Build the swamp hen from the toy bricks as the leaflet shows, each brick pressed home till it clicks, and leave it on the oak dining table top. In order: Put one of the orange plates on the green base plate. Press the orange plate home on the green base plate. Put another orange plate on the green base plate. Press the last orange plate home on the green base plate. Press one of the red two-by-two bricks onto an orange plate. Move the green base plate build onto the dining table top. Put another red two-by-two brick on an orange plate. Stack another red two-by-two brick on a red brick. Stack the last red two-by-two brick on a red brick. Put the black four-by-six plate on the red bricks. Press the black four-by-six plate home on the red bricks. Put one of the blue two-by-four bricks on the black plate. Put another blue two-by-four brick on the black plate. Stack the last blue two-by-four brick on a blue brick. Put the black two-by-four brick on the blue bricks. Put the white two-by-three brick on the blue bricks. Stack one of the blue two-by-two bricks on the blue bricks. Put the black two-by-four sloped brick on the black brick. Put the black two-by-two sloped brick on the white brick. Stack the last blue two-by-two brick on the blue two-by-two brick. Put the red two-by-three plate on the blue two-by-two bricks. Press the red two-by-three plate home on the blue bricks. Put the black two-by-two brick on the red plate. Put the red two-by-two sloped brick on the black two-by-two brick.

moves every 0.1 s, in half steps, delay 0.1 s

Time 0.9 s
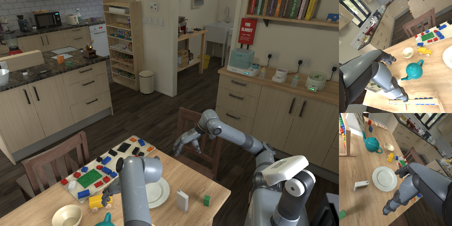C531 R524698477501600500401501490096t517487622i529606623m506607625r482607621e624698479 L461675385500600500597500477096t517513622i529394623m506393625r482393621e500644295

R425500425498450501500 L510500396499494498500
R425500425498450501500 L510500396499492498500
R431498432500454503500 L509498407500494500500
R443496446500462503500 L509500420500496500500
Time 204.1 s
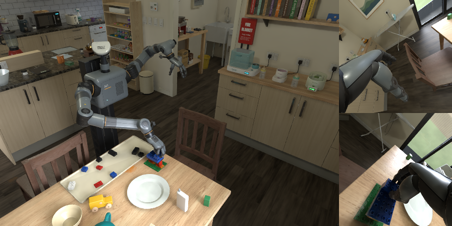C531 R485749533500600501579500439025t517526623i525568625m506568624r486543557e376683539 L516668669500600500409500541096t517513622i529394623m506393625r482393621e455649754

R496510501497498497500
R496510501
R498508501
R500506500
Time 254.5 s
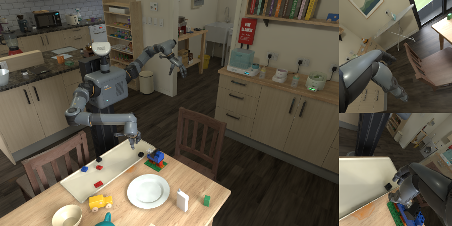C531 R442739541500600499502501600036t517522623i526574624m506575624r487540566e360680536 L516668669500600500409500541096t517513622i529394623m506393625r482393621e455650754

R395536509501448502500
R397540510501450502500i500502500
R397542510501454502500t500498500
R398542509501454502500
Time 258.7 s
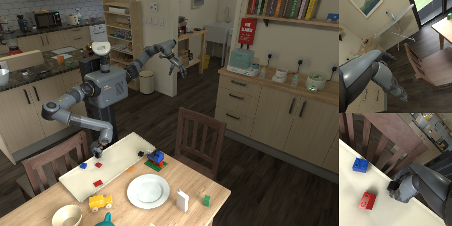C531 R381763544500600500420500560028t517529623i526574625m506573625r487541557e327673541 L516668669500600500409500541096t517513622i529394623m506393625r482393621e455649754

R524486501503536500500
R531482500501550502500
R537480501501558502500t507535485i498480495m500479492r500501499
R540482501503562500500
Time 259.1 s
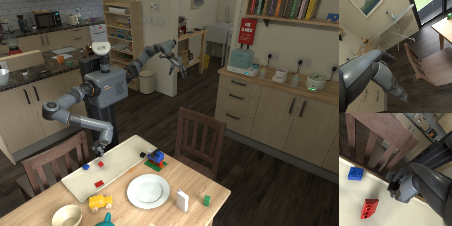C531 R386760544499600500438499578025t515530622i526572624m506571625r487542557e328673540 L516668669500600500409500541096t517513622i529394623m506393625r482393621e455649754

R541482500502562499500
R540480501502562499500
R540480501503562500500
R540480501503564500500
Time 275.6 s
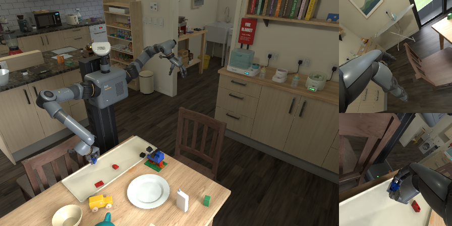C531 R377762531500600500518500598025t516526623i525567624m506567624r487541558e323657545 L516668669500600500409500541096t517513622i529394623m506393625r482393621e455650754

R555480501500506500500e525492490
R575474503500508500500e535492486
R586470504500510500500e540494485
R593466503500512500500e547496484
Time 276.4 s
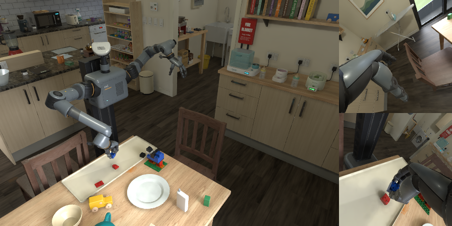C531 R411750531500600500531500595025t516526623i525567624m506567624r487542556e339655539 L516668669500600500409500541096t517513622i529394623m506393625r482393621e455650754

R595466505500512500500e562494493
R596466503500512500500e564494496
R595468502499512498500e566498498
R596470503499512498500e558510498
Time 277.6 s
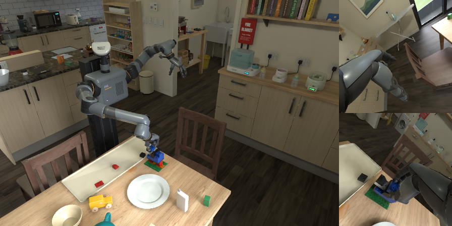C531 R476737533499600500555500583025t516526623i525567624m506567624r487542556e385665542 L516668669500600500409500541096t517513622i529394623m506393625r482393621e455650754

R550516500
R523522499499502498500
R506516498
R500506497
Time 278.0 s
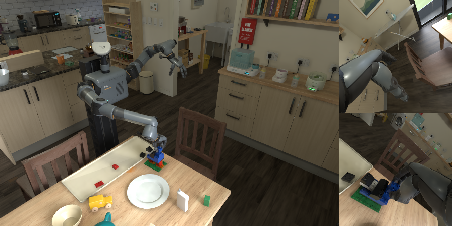C531 R485740533500600500558500581025t516526623i525567624m506567624r487542556e397671549 L516668669500600500409500541096t517513622i529394623m506393625r482393621e455650754

hold
hold
R499502498
R496504495
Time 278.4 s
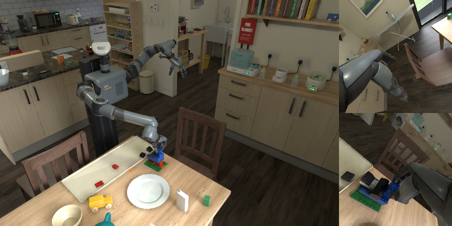C531 R485740533500600500558500581025t516526623i525567624m506567624r487542556e397671549 L516668669500600500409500541096t517513622i529394623m506393625r482393621e455650754

R496506495
R499506498
R500508500
R500508500
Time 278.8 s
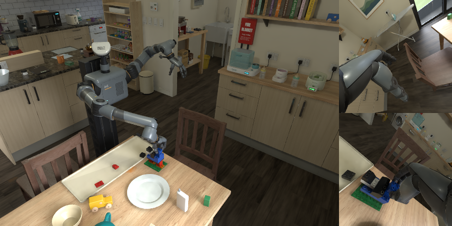C531 R485742532500600500558500581025t516526623i525567624m506567624r487542556e397672549 L516668669500600500409500541096t517513622i529394623m506393625r482393621e455650754

R500506500
hold
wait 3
R500502500t506536485r500501500
R500504500
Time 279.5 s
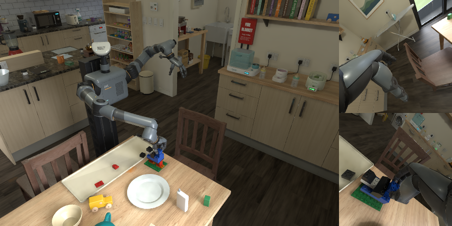C531 R485743532500600500558500581025t516526623i525567624m506567624r487542556e398673549 L516668669500600500409500541096t517513622i529394623m506393625r482393621e455650754

R500510500
R500516500
R500522500
R500528500
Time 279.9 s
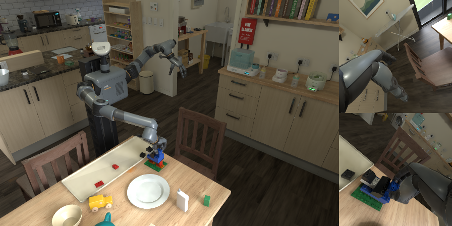C531 R485743532501600500558500581025t517525623i525567624m506567624r486543556e398673549 L516668669500600500409500541096t517513622i529394623m506393625r482393621e455650754

R500528500
R500530500t504537485i498481494m500482493
hold
hold
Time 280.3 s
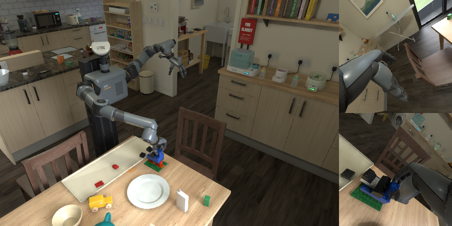C531 R485744533501600499559500581025t517525623i525567624m506567624r486543556e399674550 L515668670500600500409501541096t517513622i529394623m506393625r482393621e455649754

R500514500t502520495i499490498m500491497
R500500500t501500500i500499500m500499500e499492498
R500498500t500499500i500501500m500501500e500488500
Rt500499500i500502500m500501500
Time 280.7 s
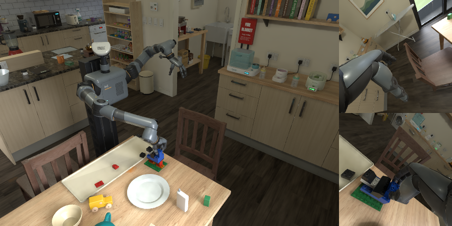C531 R485743533500600500558500581028t517523624i525567625m506567624r486543556e398673549 L516668669500600500409500541096t517513622i529394623m506393625r482393621e455650754

Rt500499500i500502500m500502500
R498498501t500498500i500502500m500502500
R500488500t500495500i500505500m500506500r500499504
R500476500t500496500m500504500r500499505
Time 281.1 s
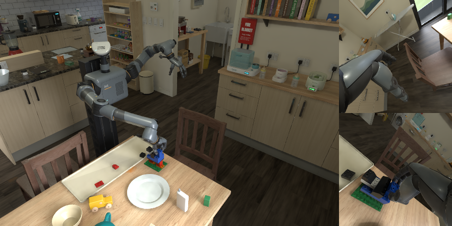C531 R485743533500600500558500581033t517521624i526570625m506570624r486543556e398672549 L516668669500600500409500541096t517513622i529394623m506393625r482393621e455649754

R500462500t500498500i500503500m500503500r500499505
R498452501t500501500r500499505
R500454500r500499505
R499464498r500499504
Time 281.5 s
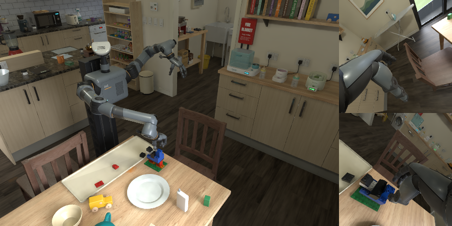C531 R485735533500600500558500581039t517519623i526574625m506574624r487541563e396669548 L516668669500600500409500541096t517513622i529394623m506393625r482393621e455649754

R500480500
Rr500500501
Rr500500501
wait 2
Rt500497501i501505501m500496498
Rt500487501i502515502m500483488
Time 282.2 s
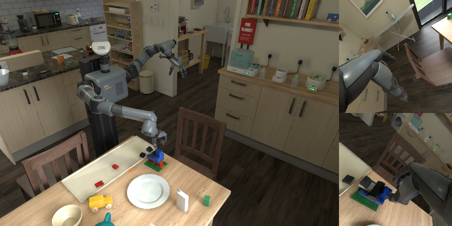C531 R485731533500600500558500581038t517520624i526574625m506574624r487540567e396667548 L516668669500600500409500541096t517513622i529394623m506393625r482393621e455649754

Rt500476500i502523501m500472468
Rt500472498i502523499m500476459
Rt500479497i502518497m500487465
Rm500497481
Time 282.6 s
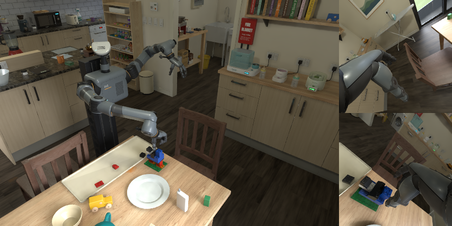C531 R485731533500600500558500581057t517498624i528596626m506547595r487540567e396667548 L516668669500600500409500541096t517513622i529394623m506393625r482393621e455649754

Rm500499492
Ri500501500m500500497
hold
R493498498t500511502i499496502
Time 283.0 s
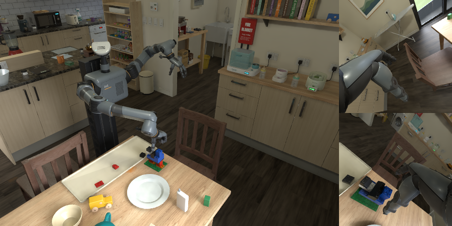C531 R485731533500600500558500581071t517488622i529605624m506544576r487540567e396667548 L516668669500600500409500541096t517513622i529394623m506393625r482393621e455649754

R480498491500502500500t500516501i499491501
R461500481500506500500t500517496i499489501e460482476
R439500470500508500500t500513492i499488500
R424500464500510500500t500512485i499490494
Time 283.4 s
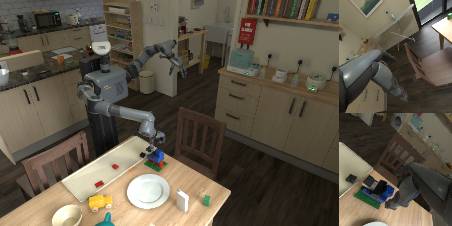C531 R481731531500600500560500580052t517502623i528596625m506544575r487540567e391665545 L516668669500600500409500541096t517513622i529394623m506393625r482393621e455649754

R412500459500512500500t500504493i499489489
R407504457501512502500t500504494i499489485e413484476
R406508456501512502500t501502500i500496498e419484484
R410514458500512500500t501511496i499492502m500500498r500500498e423488489
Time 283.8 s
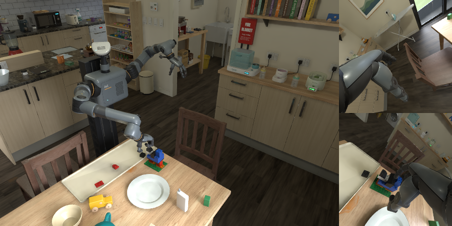C531 R462731522500600499567500575034t517512611i527581615m506544575r487540567e372661538 L516668669500600500409500541096t517513622i529394623m506393625r482393621e455650754

R410522458500512500500t500501497i500499496m500500499r500499500
R410530458501512502500t500505500i499492495m500500499r500500499
R413536458501512502500t500496499i501502493m500500501r500500501
R417540460500512500500i500502498
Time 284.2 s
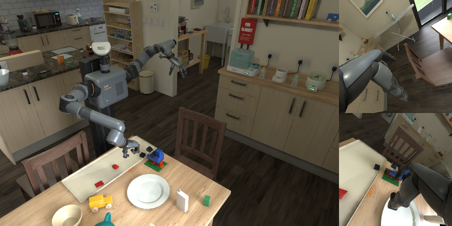C531 R442736513500600500573500568026t517517608i527576611m506544574r487540566e356660536 L516668669500600500409500541096t517513622i529394623m506393625r482393621e455650754

R418544461500512500500e453506503
R417544460500512500500i500502500e461502503
R417544460500512500500
R417544460500512500500
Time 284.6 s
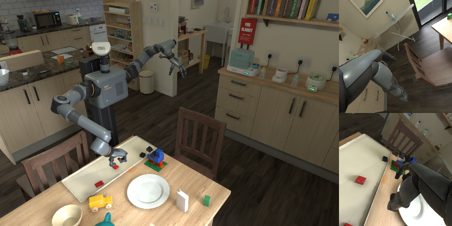C531 R424745504500600500579500561029t518515608i527578609m506544575r487540567e345661537 L516668669500600500409500541096t517513622i529394623m506393625r482393621e455650754

R417546460501512502500
R421542461502512499500
R427538465500510500500
R437532471500508500500
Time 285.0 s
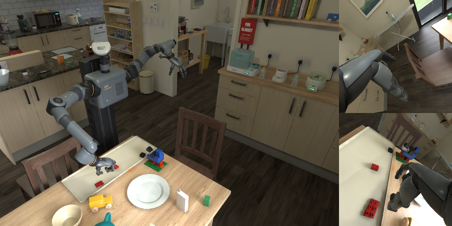C531 R406755496500600500584499554030t518515608i527578609m506544575r487540567e338665538 L516668669500600500409500541096t517513622i529394623m506393625r482393621e455650754

R458524480500506500500
R474514488
R489506493
hold
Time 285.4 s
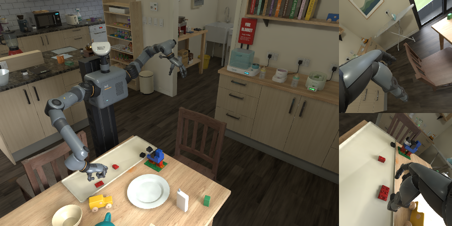C531 R395760491500600500587500550030t518515608i527578609m506544575r487540567e335667538 L516668669500600500409500541096t517513622i529394623m506393625r482393621e455650754

hold
R500530503498502501500
R500558503e506538495
R500560500e505546496
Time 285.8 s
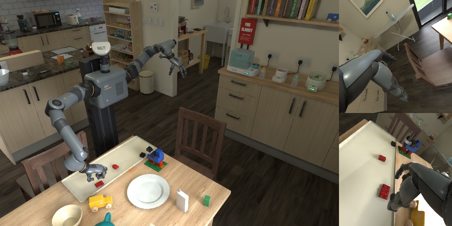C531 R395763491500600500587500549030t518515608i527578609m506544575r487540567e336668538 L516668669500600500409500541096t517513622i529394623m506393625r482393621e455650754

R499544498e504538499 Le500500500
R500532500500500500500
R501524502
R500516500
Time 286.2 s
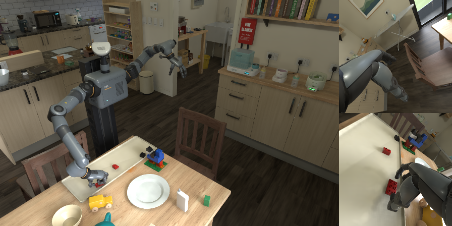C531 R395774491500600500587500549030t518515608i527578609m506544575r487540567e337677537 L516668669500600500409500541096t517513622i529394623m506393625r482393621e455650754

R500512500
R500510500e494514502
R500506500
R498506501
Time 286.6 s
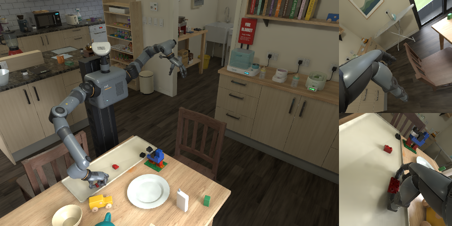C531 R395776491500600500587500549030t518515608i527578609m506544575r487540567e338679537 L516668669500600500409500541096t517513622i529394623m506393625r482393621e455650754

Rt499499500
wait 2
R497500500
R497496500t500502500i500497500
R499494498t500505500i499495500
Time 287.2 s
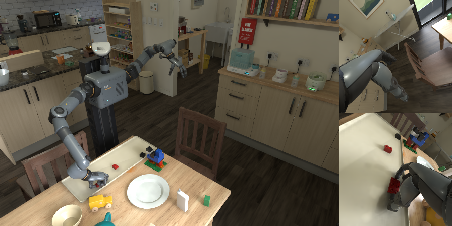C531 R395776491500600500587500549030t517515608i527578609m506544575r487540567e337679538 L516668669500600500409500541096t517513622i529394623m506393625r482393621e455650754

hold
Rt500503500i500498500
Rt501501499i500498499
Rt501503499i500497499m500500497r500500498
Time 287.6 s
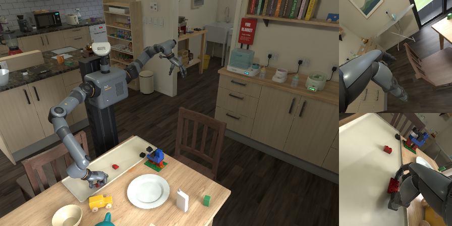C531 R395775491500600500587500549025t517518608i527575609m506544575r487540567e337679538 L516668669500600500409500541096t517513622i529394623m506393625r482393621e455650754

Ri500496498r500500497
R498496501t500506499i499494499m500500497
R498490501m500500497r500500497
R500484500t500507498i499493498m500500497r500500497
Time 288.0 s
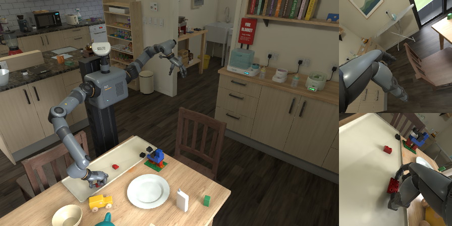C531 R395775491500600500587500549025t517517608i526574609m506544572r487540564e336679538 L516668669500600500409500541096t517513622i529394623m506393625r482393621e455650754

R500482500m500500497
R500478500t501507499m500500497r500500497
R500474500
R500470500m500500497r500500497
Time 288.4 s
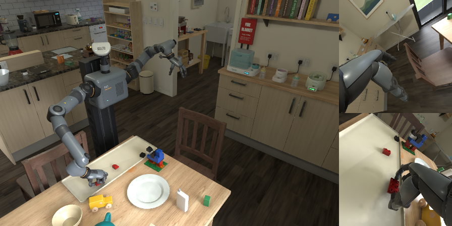C531 R395771491500600500587500549025t516518608i526574609m506544568r487540561e335677538 L516668669500600500409500541096t517513622i529394623m506393625r482393621e455650754

R500470500
R501480502502498499500m500500497r500501498
hold
R499500498500500500500
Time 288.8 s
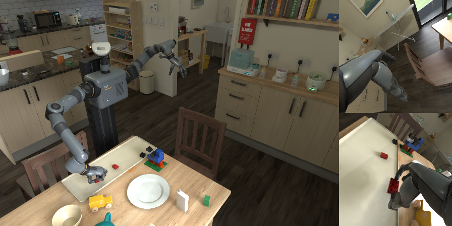C531 R395765491500600500587500549025t517518608i526574609m506544565r487540558e333674538 L516668669500600500409500541096t517513622i529394623m506393625r482393621e455650754

R499502498m500501499r500501499
hold
R503498503
R514492507500506500500
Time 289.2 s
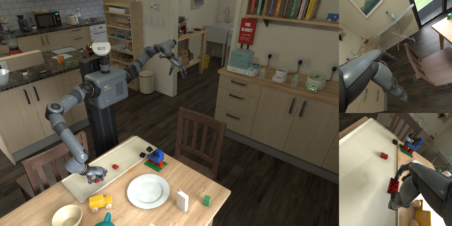C531 R395766491500600500587500549026t517518608i526574609m506545564r487542557e333674538 L516668669500600500409500541096t517513622i529394623m506393625r482393621e455650754

R529484513500514500500
R550474523500522500500
R568464532500528500500
R579456536500532500500e494466505
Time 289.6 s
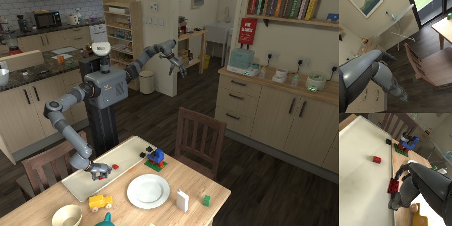C531 R403761494500600500592500538026t517518608i526574609m506545563r487542557e332671539 L516668669500600500409500541096t517513622i529394623m506393625r482393621e455650754

R583454538500536500500e500466503
R586454538500536500500e507466502
R586456538500536500500e514474498
R586454538500538500500
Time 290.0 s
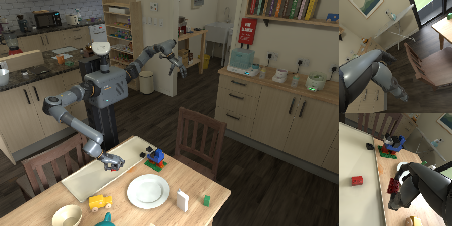C531 R422752502500600500599500513026t517518608i526574609m506545563r487542557e332664540 L516668669500600500409500541096t517513622i529394623m506393625r482393621e455650754

R586456541500538500500
R587456539500540500500
R589458538500542500500
R592466538499542498500
